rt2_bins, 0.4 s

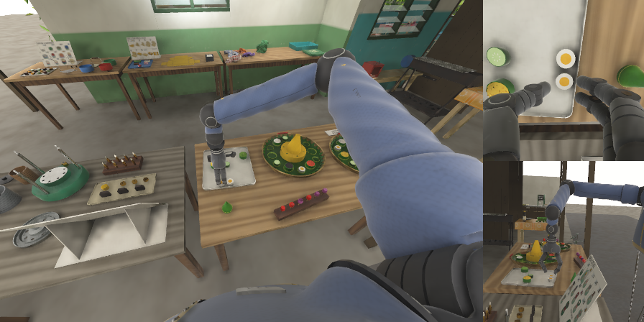R 695 -41 858, 0 -1 -100, -100 7 0, 41, tips 0 -33 176, 15 30 178, -15 31 178. Base. Camera 132 -20 1545, 68 -16 -72, -23 -97 0

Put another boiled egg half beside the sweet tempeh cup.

0 128 129 124 129 127 126 187 128 128 128 128 128 128 128 128 128 128 128 128
